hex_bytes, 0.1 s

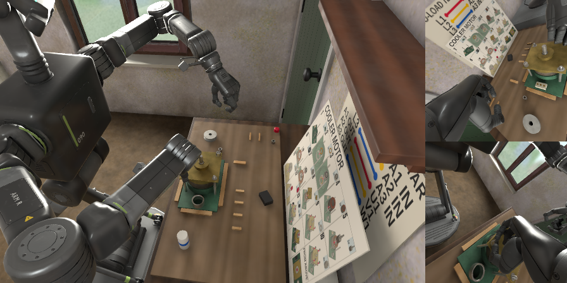R -105 640 511, 12 99 2, -28 1 96, 2, tips 18 34 106, 19 58 108, 6 44 66, -10 40 59, -21 40 54. L 20 580 741, 0 100 0, -73 0 69, 9, tips 17 -30 106, 18 -64 108, 6 -43 74, -10 -40 66, -22 -39 60. Base. Camera 744, -2 70 71, 100 3 0

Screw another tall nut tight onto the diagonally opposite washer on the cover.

7FE7EE8018518009A8FFF8008008008008008008008007EE8008008007FE8037F48058007FE800800800E78800800800800800800800800800800800800800800800800800800
